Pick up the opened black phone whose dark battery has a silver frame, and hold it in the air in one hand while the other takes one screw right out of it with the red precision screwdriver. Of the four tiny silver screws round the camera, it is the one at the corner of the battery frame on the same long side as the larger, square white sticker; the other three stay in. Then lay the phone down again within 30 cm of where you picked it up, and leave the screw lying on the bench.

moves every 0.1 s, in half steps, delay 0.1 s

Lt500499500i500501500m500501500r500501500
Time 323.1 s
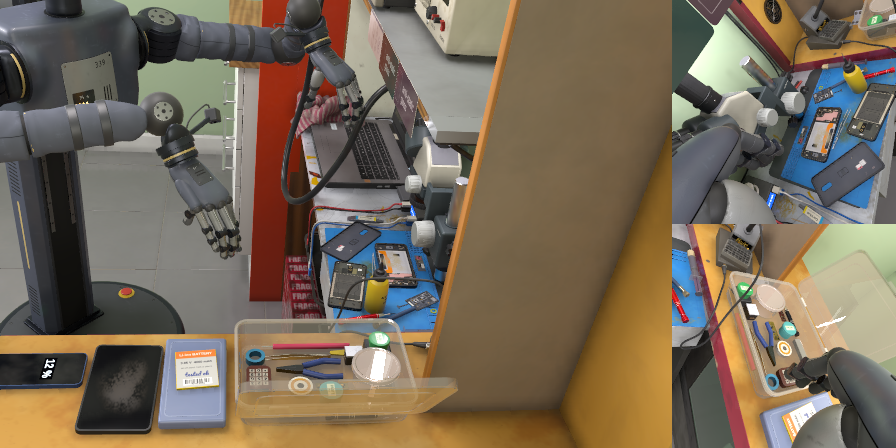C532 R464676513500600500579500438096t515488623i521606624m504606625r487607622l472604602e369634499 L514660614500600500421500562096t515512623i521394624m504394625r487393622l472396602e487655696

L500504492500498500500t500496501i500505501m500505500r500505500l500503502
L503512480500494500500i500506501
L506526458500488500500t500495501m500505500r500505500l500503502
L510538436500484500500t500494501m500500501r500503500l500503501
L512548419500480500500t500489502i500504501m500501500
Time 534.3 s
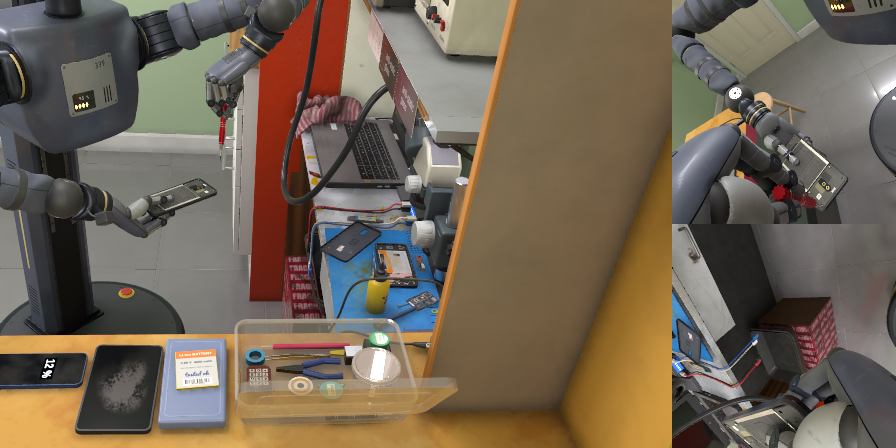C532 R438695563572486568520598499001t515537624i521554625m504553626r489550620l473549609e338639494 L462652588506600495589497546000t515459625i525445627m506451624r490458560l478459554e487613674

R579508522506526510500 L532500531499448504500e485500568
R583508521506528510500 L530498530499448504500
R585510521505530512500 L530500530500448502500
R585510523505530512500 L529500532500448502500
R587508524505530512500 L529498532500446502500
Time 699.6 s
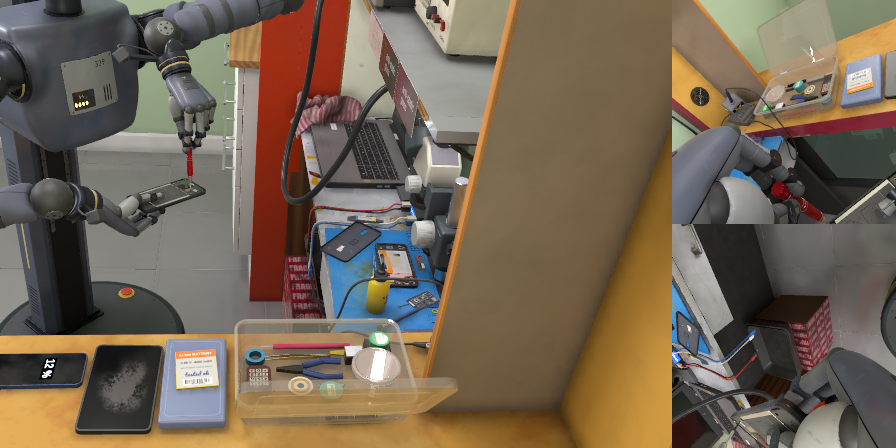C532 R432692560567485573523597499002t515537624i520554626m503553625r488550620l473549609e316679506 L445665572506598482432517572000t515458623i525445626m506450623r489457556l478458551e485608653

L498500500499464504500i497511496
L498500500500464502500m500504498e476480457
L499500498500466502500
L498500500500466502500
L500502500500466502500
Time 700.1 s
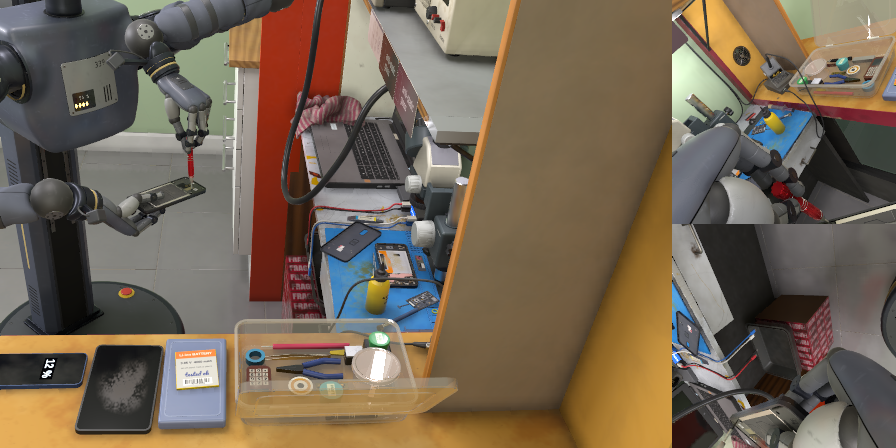C532 R432692560567485573523597499002t515537624i520554626m503553625r488550620l473549609e316680506 L444664571509598484412515546000t515458623i525445626m506450623r489457556l478458551e479604642

L500502500500474502500e478482474
L500500500500482502500
R500498502 L500498500500490500500
L500500500500496500500
hold
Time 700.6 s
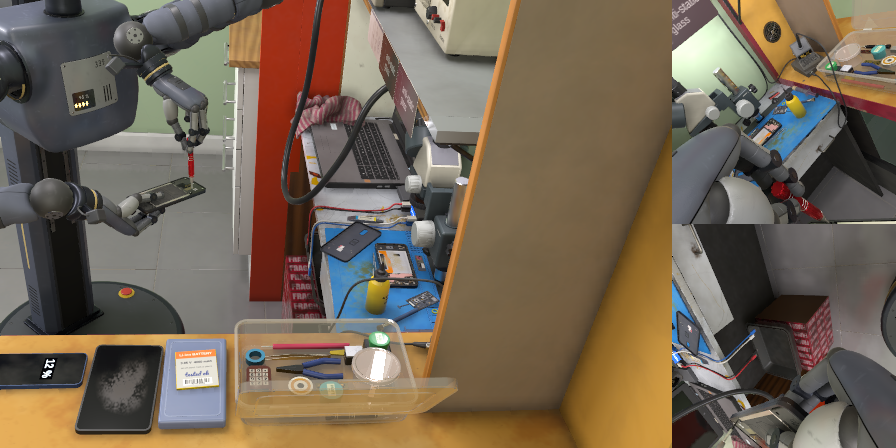C532 R432692560567485573523597499002t515537624i520554626m503553625r488550620l473549609e316680506 L445664571511598485405515528000t515458623i525445626m506450623r489457556l478458551e475601636

hold
L498496501e495492503
L498492501
L500490500
L500490500
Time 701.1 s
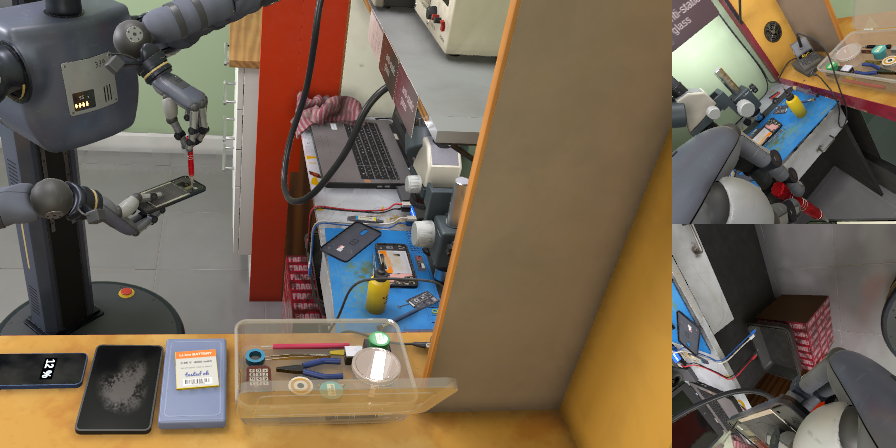C532 R432692561567485573523597499002t515537624i520554626m503553625r488550620l473549609e316680506 L444663571510598485405514528000t515458623i525445626m506450623r489457556l478458551e474600636

L500492500
L500494500500502500500
L502496500500510500500
L502498500501518502500
L503498503501522502500
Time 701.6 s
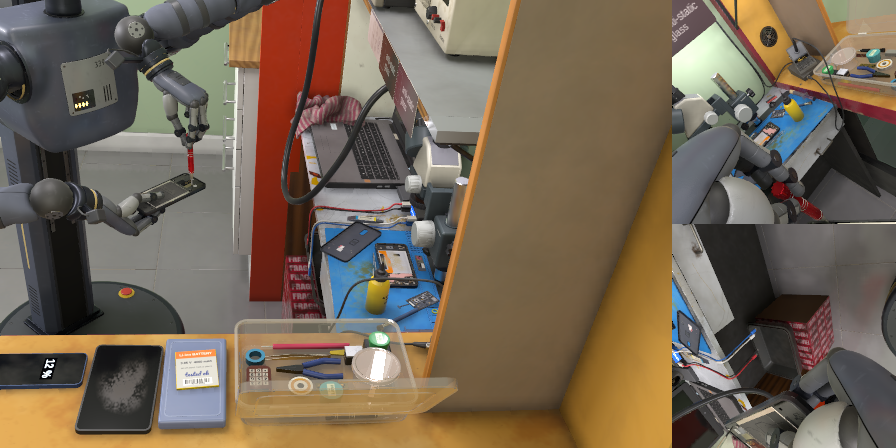C532 R432692560567484573523597499001t515537624i520554626m503553625r488550620l473549609e316680506 L444662571510598485407514533000t515458623i525445626m506450623r489457556l478458551e475599638

L503500503501524502500
L502500500501524502500t503487495i496511496
L502500500501524502500
L502498500501524502500
L502498500501522502500
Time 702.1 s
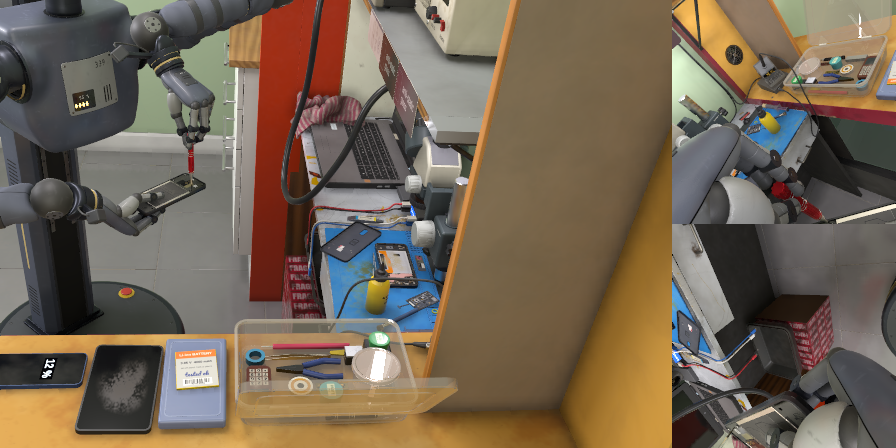C532 R432692560567485573523597499001t515537624i520554626m503553625r488550620l473549609e316680506 L445662571504599485416511553000t515458623i525444627m506451623r489457556l478458551e480603646

L502500500
L500500500500504500500
hold
L500500500
hold
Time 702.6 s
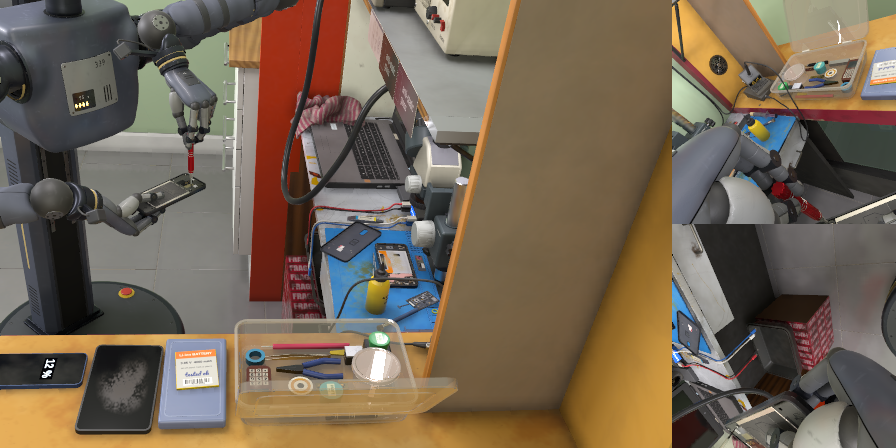C532 R432692560567485573523597499001t515537624i520554626m503553625r488550620l473549609e316680506 L445662571502599485421510560000t515458623i525444627m506451623r489457556l478458551e482605649

L500500500
hold
Li497513495m500502499
L498500500
hold
hold
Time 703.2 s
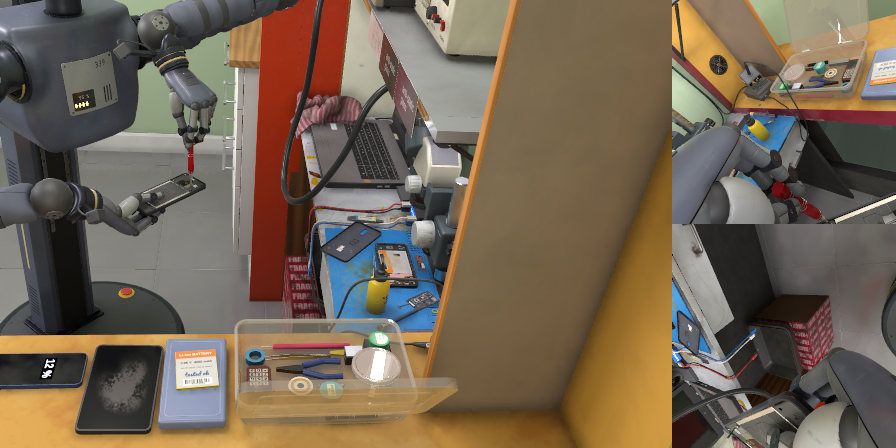C532 R432692560567485573523597499001t515537624i520554626m503553625r488550620l473549609e316680506 L445662571502599485420510560000t515458623i525445626m506451623r489457556l478458551e482605649

Lt501488496i497509497m500503499
hold
hold
hold
Lt501487495i496510496m500504498
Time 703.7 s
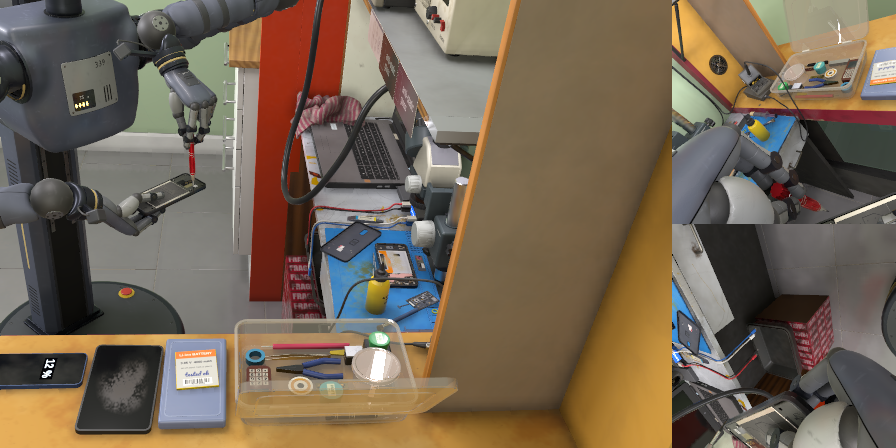C532 R432692561567485573523597499001t515537624i520554626m503553625r488550620l473549609e316680506 L445662571502599485420510560000t516457624i525447626m506451623r489457556l478458551e482605649

hold
L500496500
L502490500
L508484502500504500500
L514480501500510498500e502494525
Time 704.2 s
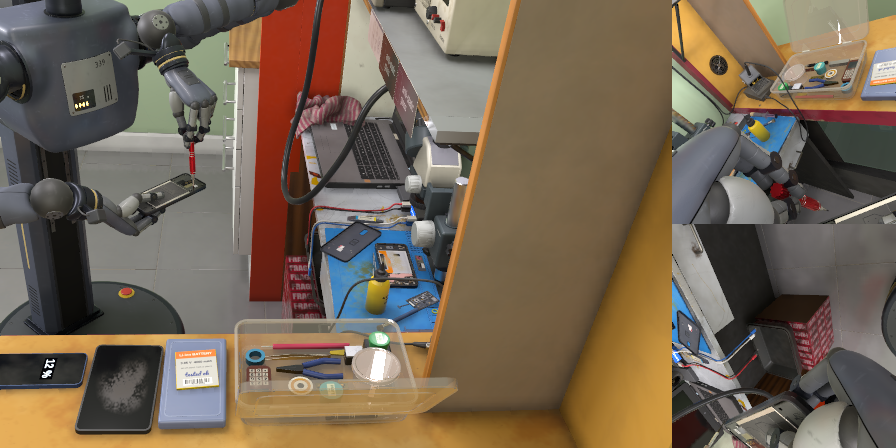C532 R432692560567485573523597499001t515537624i520554626m503553625r488550620l473549609e316680506 L445661571502599485420510560000t516457624i525447626m506451623r489457556l478458551e482605649

L520480501503518497500
L527482499505528497500
R498498500 L536488495505538495500
R497496497 L543494492506546493500
R494494492t501527489i499479490r501495497 L544498490506550493500
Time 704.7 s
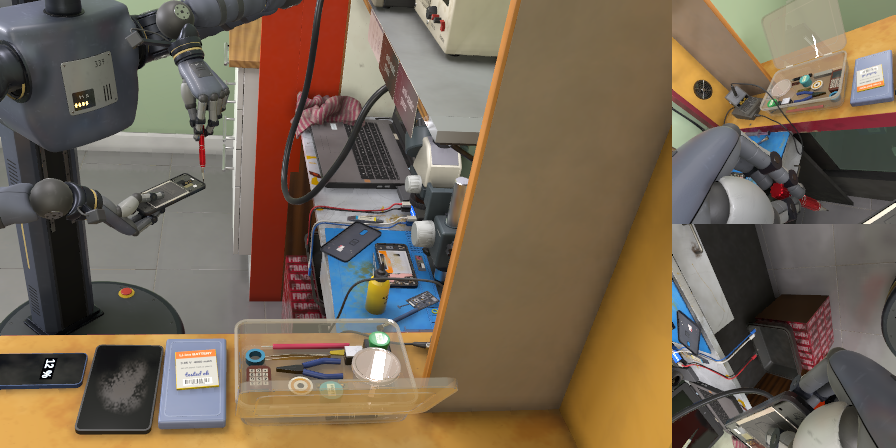C532 R432692560567485573523597499001t515537624i520554626m503553625r488550620l473549609e316679506 L452657571502599488435510575000t516457624i525447626m506451623r489457556l478458551e485608659

R491494487 L544500490506552493500
R486492482 L544500490508554494500
R483488477t501528488i497483492r501495498l503499499 L544498490508554494500e508528525
R481486477 L544498490506554493500e507524514
R481488477t501529487i496486493m500497499 L544500490506554491500
